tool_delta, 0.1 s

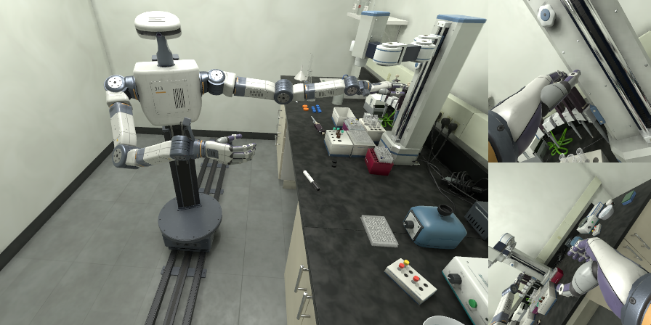R 9 441 745, 82 0 57, 57 0 -82, 68, tips 15 6 124, 21 88 126, 4 88 125, -12 89 121, -28 91 108. L 728 449 1163, 70 71 -6, -71 70 -4, 31, tips 69 -87 87, 32 -128 110, 6 -138 117, -20 -129 111, -45 -109 96. Base. Camera 705, 1 58 81, 100 -1 0

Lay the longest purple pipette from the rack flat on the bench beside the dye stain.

R500500500500500500501t500500500i500500500m500500500r500501500l500501500 L500499499500500500501t500500500i497499500m503500499r500500501l500500500 B500500500
